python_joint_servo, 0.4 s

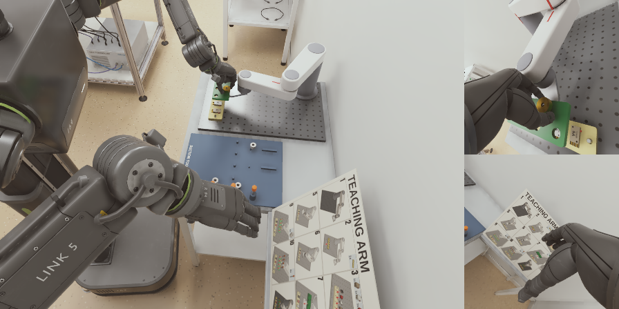R joints 147 79 -128 129 80 -73 50, 443 -300 356, 0 0 -100, 100 0 0, 81, tips 13 -10 103, 18 89 104, 3 90 105, -11 90 102, -24 88 86. L joints 94 56 -121 121 41 -76 114, 476 264 116, -2 -2 -100, -82 -57 3, 13, tips 13 -22 104, 12 -59 105, 5 -36 55, -8 -33 50, -18 -33 46. Torso joints 767. Base. Camera 439 -487 807, 5 57 -82, 100 -5 2
right.servo_j([2.559, 1.378, -2.241, 2.253, 1.400, -1.269, 0.881])
right.gripper.move(0.081)
right.move_thumb(0.013, -0.010, 0.103)
right.move_index(0.018, 0.089, 0.104)
right.move_middle(0.003, 0.090, 0.105)
right.move_ring(-0.011, 0.090, 0.102)
right.move_little(-0.024, 0.088, 0.086)
left.servo_j([1.632, 0.984, -2.107, 2.107, 0.712, -1.326, 1.989])
left.gripper.move(0.013)
left.move_thumb(0.013, -0.022, 0.104)
left.move_index(0.012, -0.059, 0.105)
left.move_middle(0.005, -0.036, 0.055)
left.move_ring(-0.008, -0.033, 0.050)
left.move_little(-0.018, -0.033, 0.046)
torso.move(0.767)
base.move(0.000, 0.000, 0.000)

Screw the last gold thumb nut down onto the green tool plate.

right.servo_j([2.565, 1.380, -2.243, 2.258, 1.401, -1.271, 0.884])
left.servo_j([1.872, 0.598, -2.422, 1.903, 1.250, -1.427, 2.686])
left.gripper.move(0.000)
left.move_thumb(0.013, -0.028, 0.103)
left.move_index(0.013, -0.053, 0.104)
left.move_middle(0.005, -0.036, 0.061)
left.move_ring(-0.008, -0.034, 0.054)
left.move_little(-0.018, -0.033, 0.050)
